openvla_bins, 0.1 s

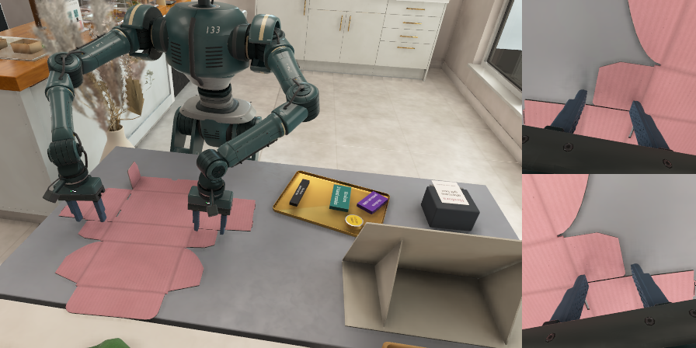R -479 120 1033, 5 83 55, -100 0 10, 60. L -142 147 1013, -11 82 57, -99 -14 1, 60. Base. Camera 720, 3 -83 -56

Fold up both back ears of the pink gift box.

128 128 128 128 128 128 139 128 129 128 128 128 128 140 128 128 128
